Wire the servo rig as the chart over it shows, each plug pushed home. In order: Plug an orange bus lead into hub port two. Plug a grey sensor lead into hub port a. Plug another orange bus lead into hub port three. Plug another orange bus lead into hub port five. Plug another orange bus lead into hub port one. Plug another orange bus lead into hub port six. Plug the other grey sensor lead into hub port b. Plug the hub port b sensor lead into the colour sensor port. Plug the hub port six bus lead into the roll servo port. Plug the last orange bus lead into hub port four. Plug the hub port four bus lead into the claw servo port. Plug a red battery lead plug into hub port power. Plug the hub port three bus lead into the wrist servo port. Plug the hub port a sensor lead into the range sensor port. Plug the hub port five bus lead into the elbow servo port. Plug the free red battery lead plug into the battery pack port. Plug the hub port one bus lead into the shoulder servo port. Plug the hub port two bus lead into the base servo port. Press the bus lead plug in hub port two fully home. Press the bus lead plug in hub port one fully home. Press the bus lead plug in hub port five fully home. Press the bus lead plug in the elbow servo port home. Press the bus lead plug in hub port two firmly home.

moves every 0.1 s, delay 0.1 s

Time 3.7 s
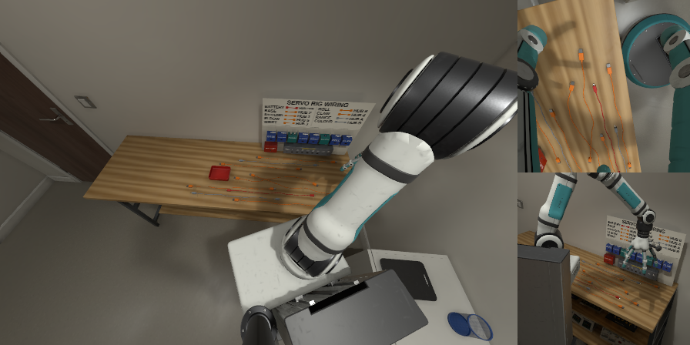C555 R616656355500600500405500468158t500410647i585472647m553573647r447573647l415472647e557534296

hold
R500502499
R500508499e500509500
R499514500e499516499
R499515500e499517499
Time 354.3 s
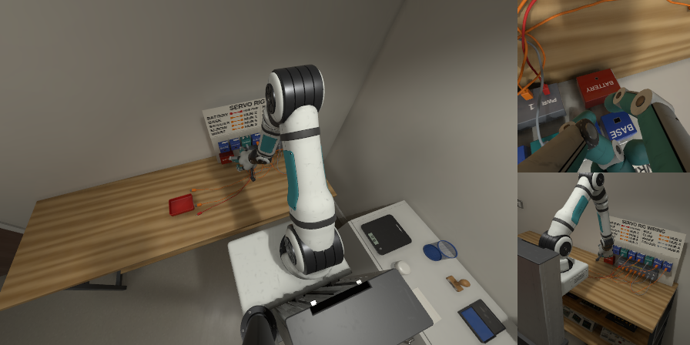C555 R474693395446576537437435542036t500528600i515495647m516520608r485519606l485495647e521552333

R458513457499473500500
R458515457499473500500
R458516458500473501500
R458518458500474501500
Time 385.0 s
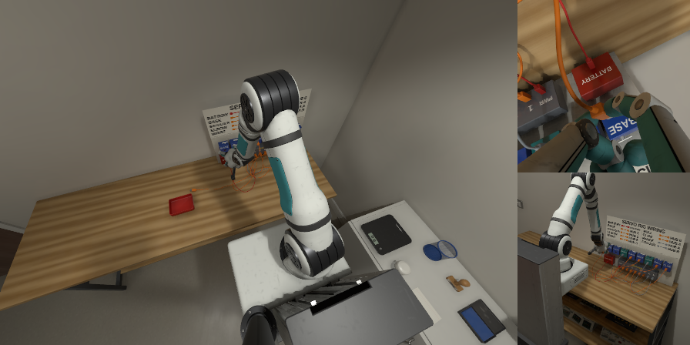C555 R466693406465576555461435565035t500528600i512498645m516519607r484518607l486497647e509554330

R519513536501517499500
R508512529501510499500
R501510521
R499506513500502500500
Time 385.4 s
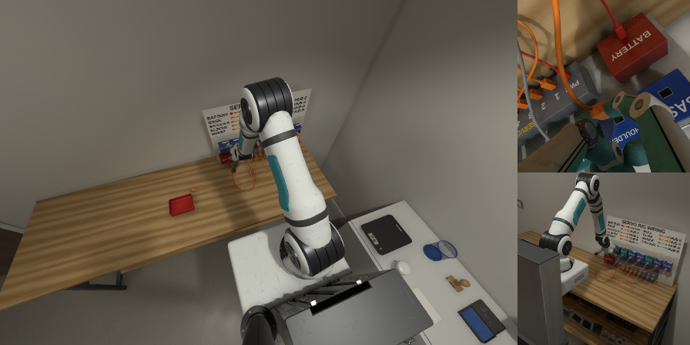C556 R472698420478576562475435571035t500528600i512498645m516519607r484518607l486497647e508561337

R499503506500501500500
R500500502
R501500500
hold
hold
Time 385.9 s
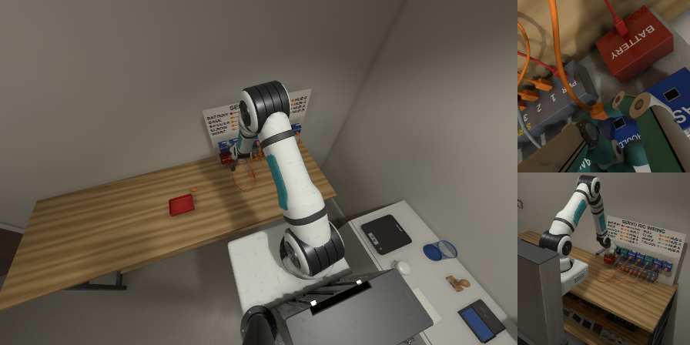C556 R472700423479576562475435572035t500528600i512498645m516519607r484518607l486497647e507564339

R501498500501500499500
R500496500
R500494500501499498500
R500494501501499496500
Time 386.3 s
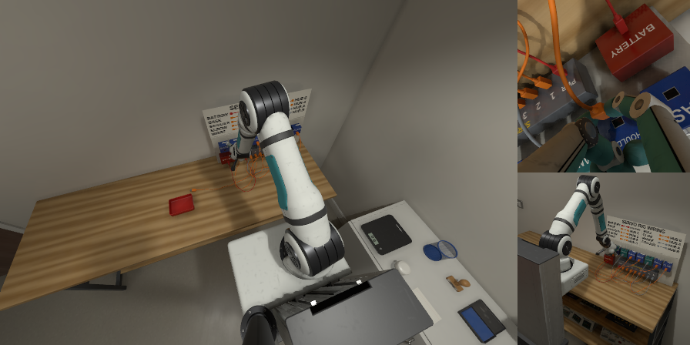C556 R471699423480575562475434571035t500528600i512498645m516519607r484518607l486497647e507563339

R500494502501499496500
R499494503501499497500
R499496504501500498500
R500497505
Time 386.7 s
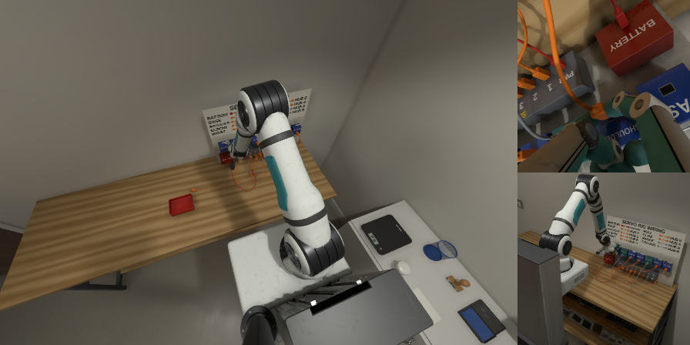C556 R471697425483575563470435570035t500528600i512498645m516519607r484518607l486497647e506563337

R500499504
R500499503
R500499503
R500499503501500500500
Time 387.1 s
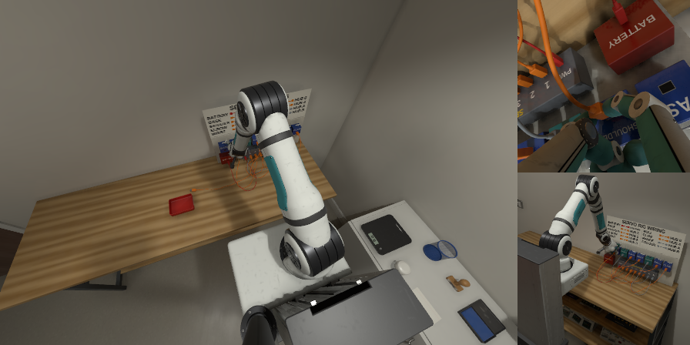C555 R470697426484576563470435570035t500528600i511496645m516519607r484518607l485496647e505563338

R500499503
hold
hold
R501498501
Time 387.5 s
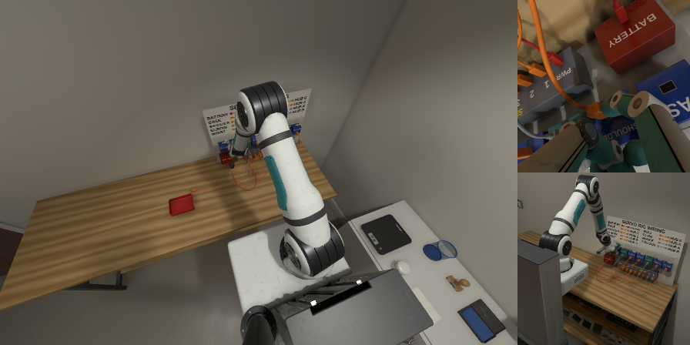C555 R470697427484575564470435569035t500528600i510496644m516519607r484518607l484495647e505564338

R501499500
R502500497500500502500
R503502495499500503500
R504504494499501504500
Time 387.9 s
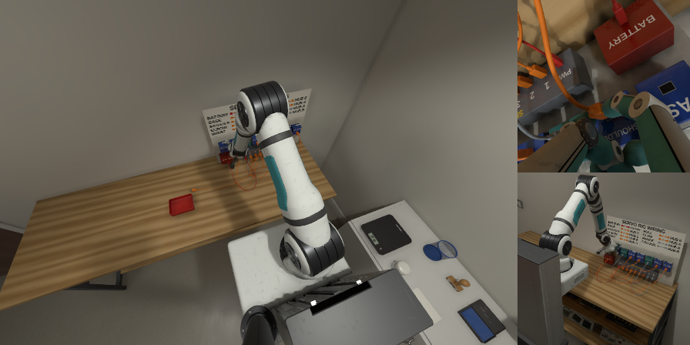C556 R471697426483575564471434570035t500528600i510497644m516519607r484518607l484496647e506563338

R504505493499501504500
R503504495499500504500
R503502497499500503500
R502501498
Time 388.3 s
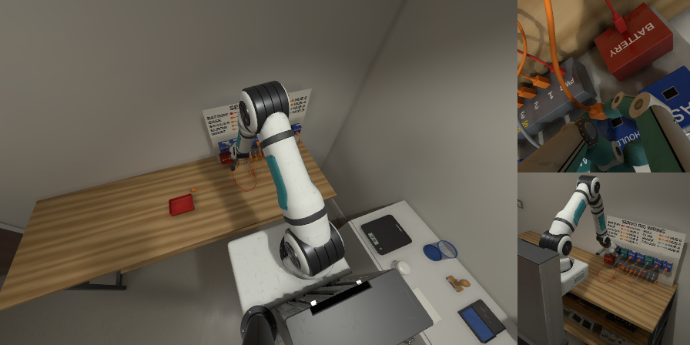C556 R471699424480575563474434571035t500528600i511498644m516519607r484518607l485496647e506564339

hold
hold
hold
R501497500500500499500
R501496500501500497500
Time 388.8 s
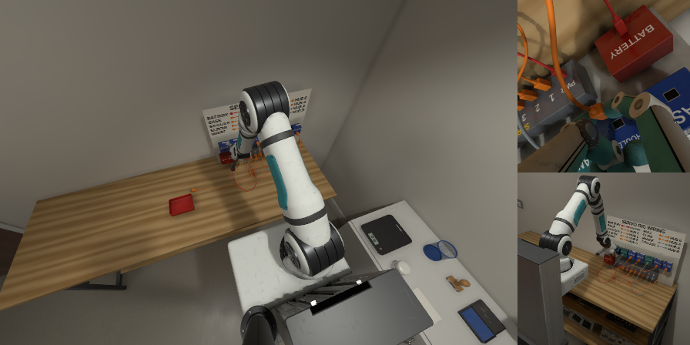C556 R471700423479575562475434571035t500528600i511498644m516519607r484518607l485496647e507564339

R500495501502500495500
R500494501503500493500
R500494502503500493500
R500495502502500494500
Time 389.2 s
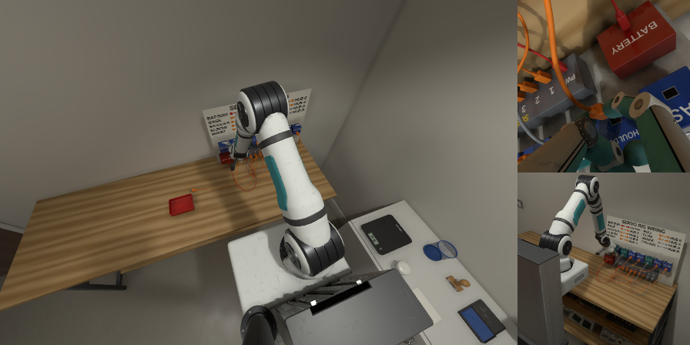C556 R471698424484575564471434570035t500528600i511498644m516519607r484518607l485496647e505563338

R499496503501500496500
R499498504
R500499504500500499500
R501499504
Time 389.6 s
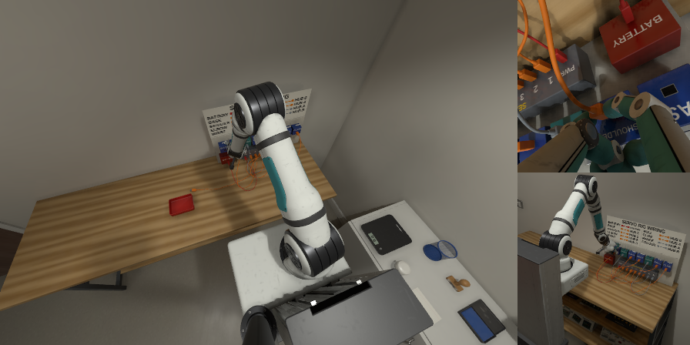C556 R470697426489575565467435568035t500528600i511498644m516519607r484518607l485496647e504564337

R501498503
R501499502
hold
hold
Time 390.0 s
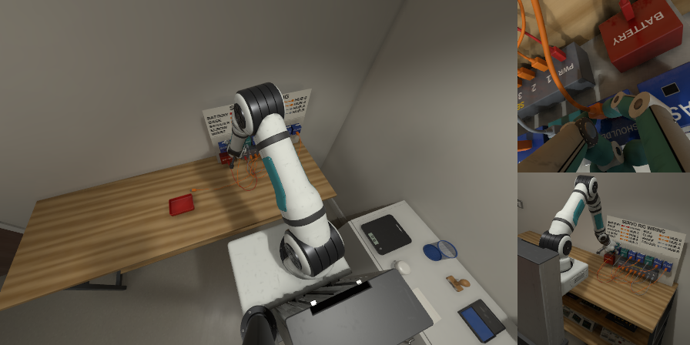C555 R470697427489575565466435568035t500528600i510497644m516519607r484518607l485496647e503564338

hold
R500498502
R500497504
R499497505
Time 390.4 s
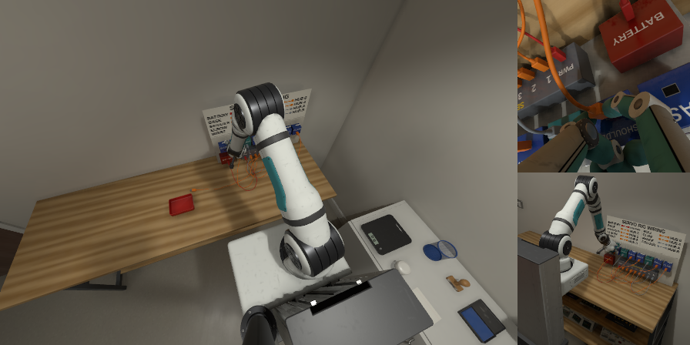C555 R470697427489575565466436568035t500528600i510497644m516519607r484518607l485496647e503564338

R500497505
hold
hold
hold
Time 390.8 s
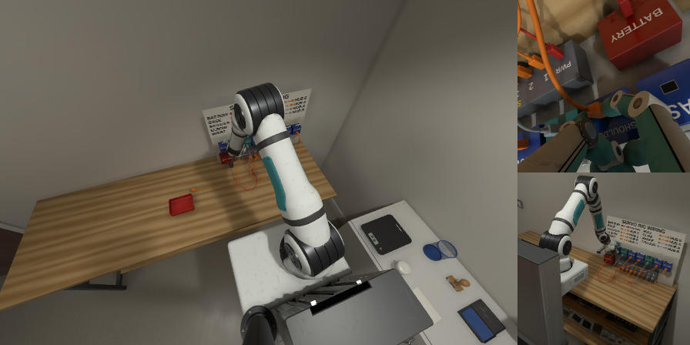C555 R470697428489575565466436569035t500528600i510496644m516519607r484518607l485495647e503564338

Ri506498500l497499500
Rl495498500
Ri506499500l494499500
Ri506499500
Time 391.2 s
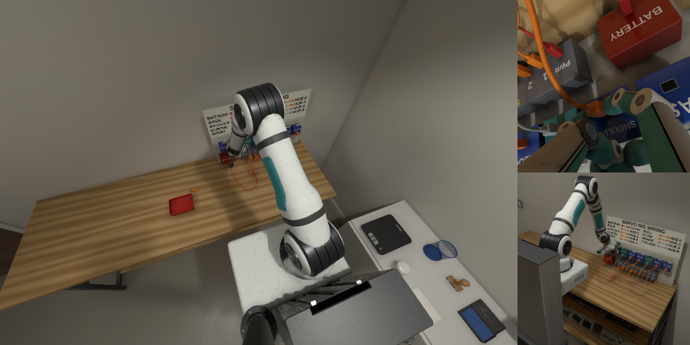C555 R470696429489575565466435568035t500528600i514494644m516519607r484518607l483494647e503565338

Ri502500501l499500500
Ri499501502l501501500
Ri496502501
Ri498501501
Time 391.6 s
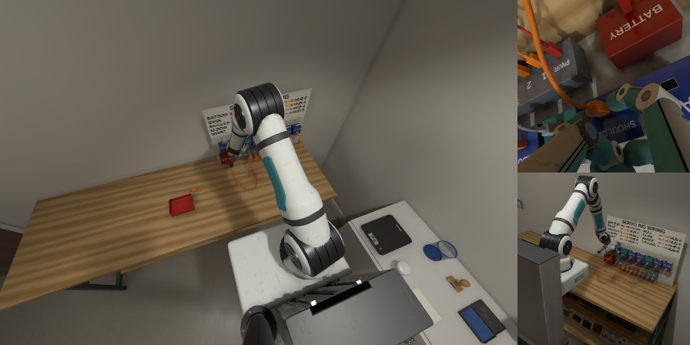C556 R470696429489575565466435568035t500528600i518494645m516519607r484518607l480493647e504564338

hold
Ri500500501
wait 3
R502499498500500501500
R503500496500500503500
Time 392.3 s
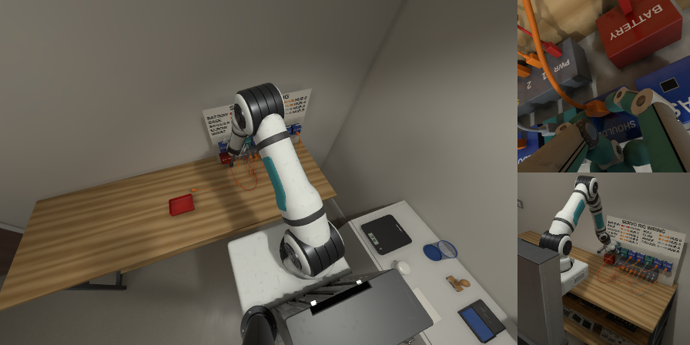C556 R470696429489575565466435568035t500528600i516495647m516519607r484518607l480494647e504564338

R504500493499500505500
R505500491498500506500
R506500490498500507500
R506501490497500507500
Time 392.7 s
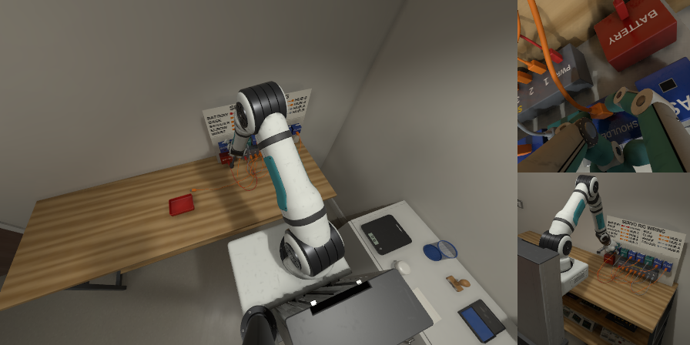C556 R471697426485575564470434569035t500528600i516495647m516519607r484518607l480494647e505563338

R505501492498500505500
R503500495499500503500
R502500497499500502500
hold
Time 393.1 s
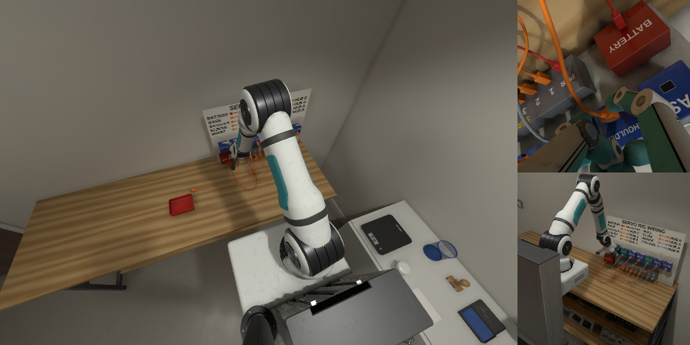C556 R472698423479575562475434571035t500528600i516495647m516519607r484518607l480494647e507562338

hold
Ri494502500l506502500
hold
Rl506502500
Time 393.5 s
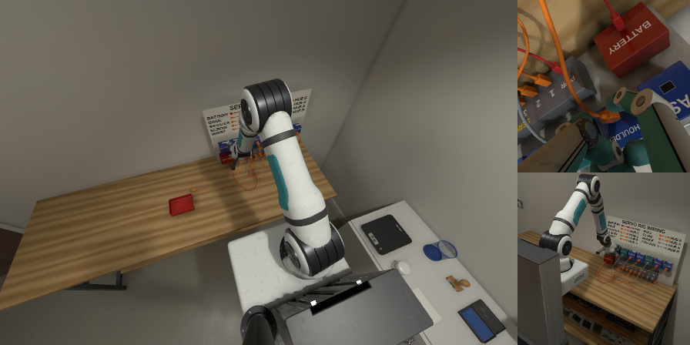C556 R472698423479576562476435572035t500528600i515495647m516519607r484518607l481494647e508562338

Ri495502499l506502500
Rl506502499
Ri498501500l506502499
Rl504501499
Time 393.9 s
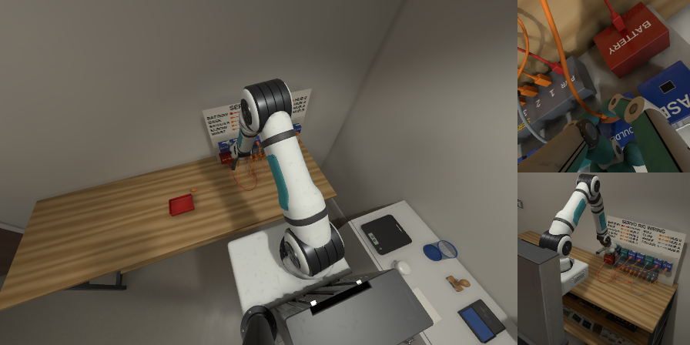C556 R472698423479576562476435572035t500528600i508497647m516519607r484518607l488496647e508562338

Ri499500500l506502498
Ri498500499l508502497
Ri496500498
Ri495500498l508503496
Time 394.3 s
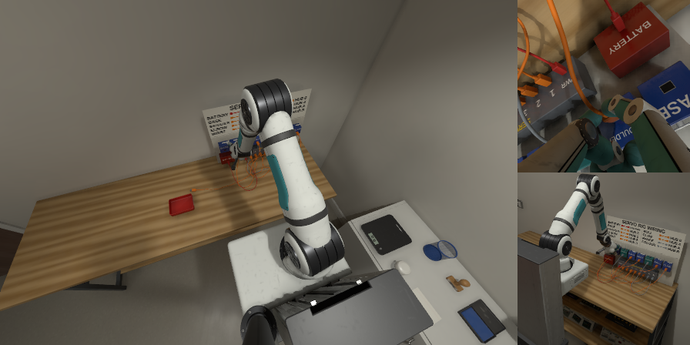C556 R472698423479576562476435572035t500528600i509497647m516519607r484518607l491497648e508562338

Ri493500497l508503495
Ri492500496l508504495
R501498501
R500498502
R499498504
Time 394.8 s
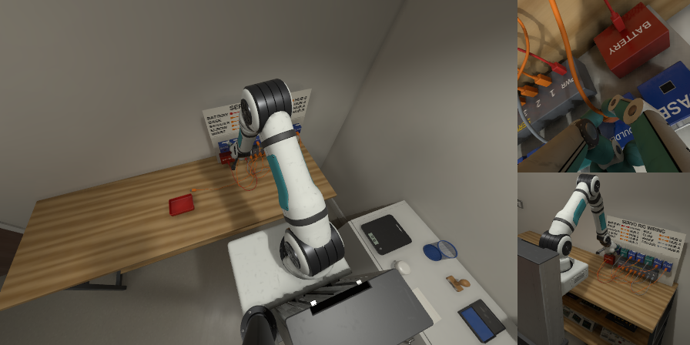C556 R472698423479576562476435572035t500528600i509498647m516519607r484518607l492497647e508562338

R499498506
R498498509
R498498511
R497498511i498504499l500504498
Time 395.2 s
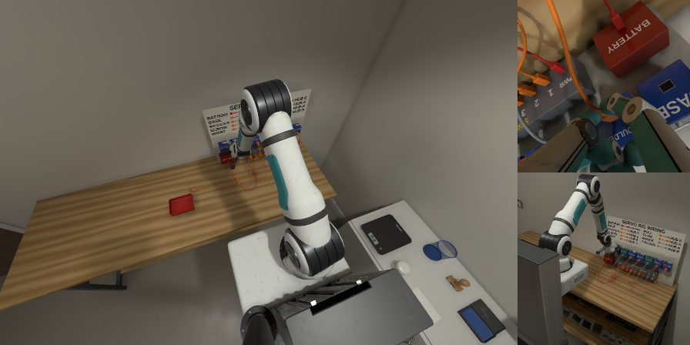C555 R471698425479576561475435572035t500528600i509495647m516519607r484518607l492494648e507563339

R498498509i498507498l501507498
R498498509i497510497l501510497
R499498509i495512496l504511496
R499497509i494512495l506512495
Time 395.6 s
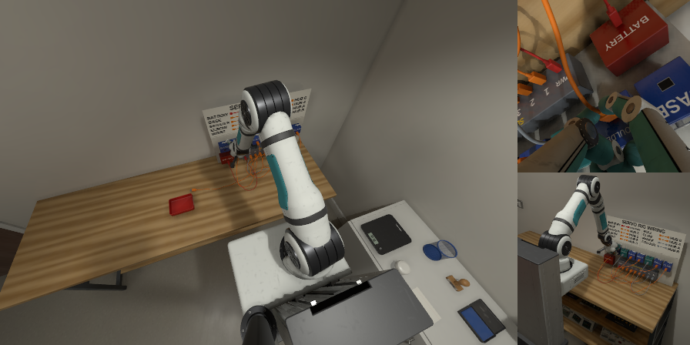C555 R470697427479576561475436572035t500528600i508494647m516519607r484518607l491494647e507563340

Ri493512494l507512495
hold
hold
R499497508
R499497506
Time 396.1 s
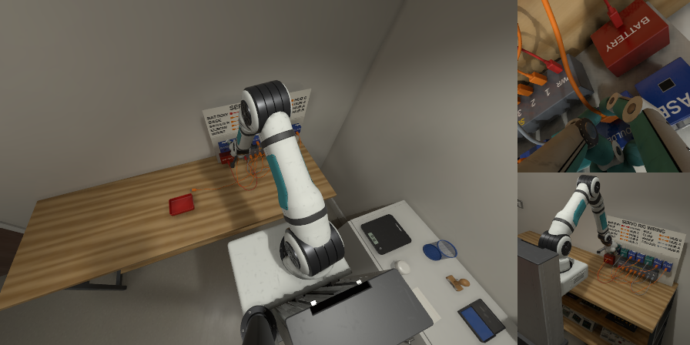C555 R471698427479577561475436573035t500528600i508495647m516519607r484518607l491495647e507563340

R500497503
R501497501
R501498500
R502497499
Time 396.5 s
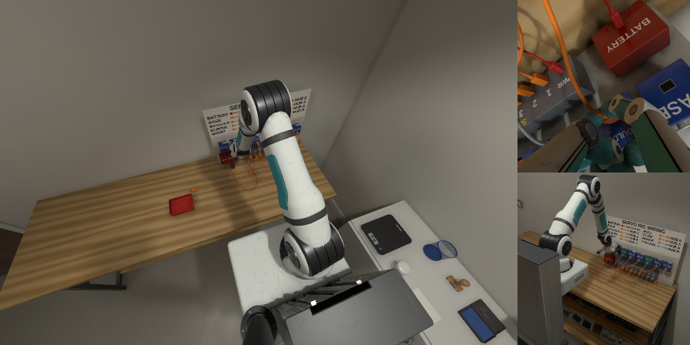C555 R471698425479576561475435572035t500528600i509499647m516519607r484518607l491498647e507563339

Ri498498500l502498500
Ri497494500l503494500
Ri496492500l504492500
R501499500i494494498l505495498
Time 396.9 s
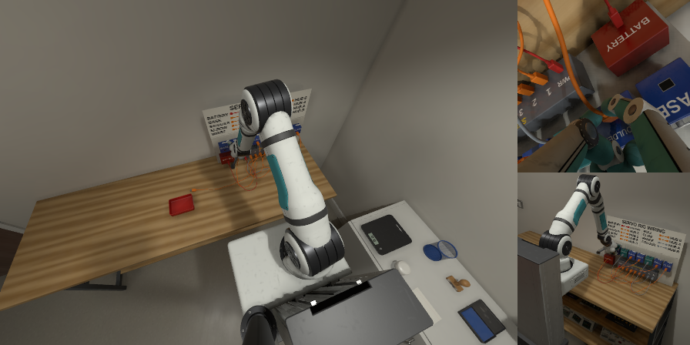C556 R471697425479576562476435572035t500528600i509496648m516519607r484518607l491496648e507563338

Ri493498497l506499497
Ri492503495l505503496
hold
Ri506497501l494497501
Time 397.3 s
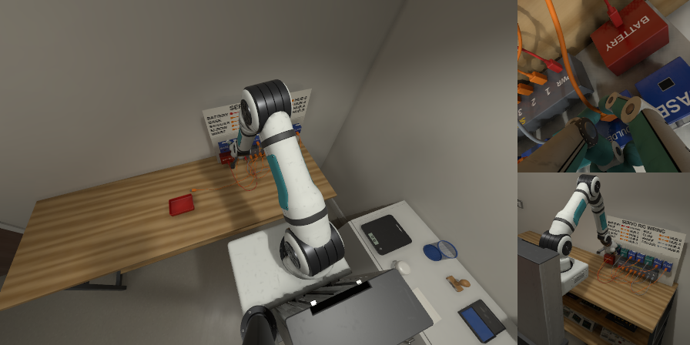C556 R471697425479576562476435572035t500528600i508494648m516519607r484518607l491494648e507563338

Ri505495501l495495500
Ri504494500l496493500
Ri505498500l496498500
Ri504502500l497502500
